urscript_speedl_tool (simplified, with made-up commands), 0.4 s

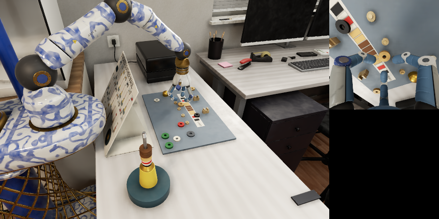R 79 562 891, 1 100 -1, -72 1 70, 41, tips 0 -28 133, 24 14 133, -25 14 133. Base. Camera 607, -1 57 82, 100 1 0

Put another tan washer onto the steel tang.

speedl(in_tool([0.005, 0.003, 0.058, -0.03, -0.01, 0.00]), a=5)
rq_move(182)
set_thumb([0.000, 0.000, 0.000])
set_index([0.000, 0.000, 0.000])
set_middle([0.000, 0.000, 0.000])
set_base([0.000, 0.000, 0.000])
